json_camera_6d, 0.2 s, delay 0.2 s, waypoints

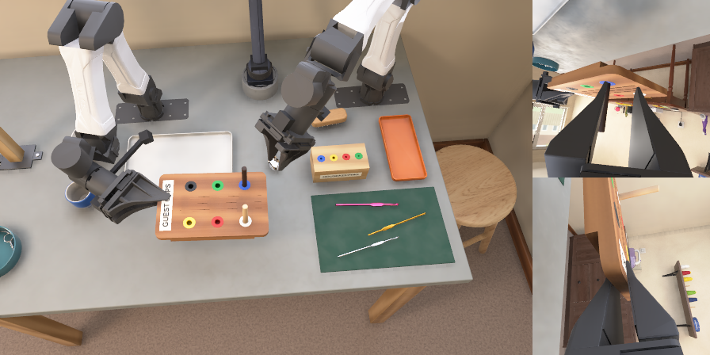R -204 39 880, 85 47 -23, 2 -47 -88, 11. L 24 -33 886, -53 74 41, 65 67 -37, 29. Camera 950, -3 -47 -88
{"right": {"position": [-0.204, 0.039, 0.880], "rotation": [0.523, -0.746, 0.412, 0.019, -0.474, -0.880], "gripper": 0.011}, "left": {"position": [0.024, -0.033, 0.886], "rotation": [0.546, -0.068, 0.835, 0.647, 0.667, -0.369], "gripper": 0.029}}

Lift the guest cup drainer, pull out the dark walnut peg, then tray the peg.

{"right": {"position": [-0.184, 0.017, 0.881], "rotation": [0.515, -0.756, 0.404, -0.009, -0.476, -0.879], "gripper": 0.001}, "left": {"position": [0.002, -0.062, 0.851], "rotation": [0.487, -0.115, 0.866, 0.729, 0.600, -0.330], "gripper": 0.036}}
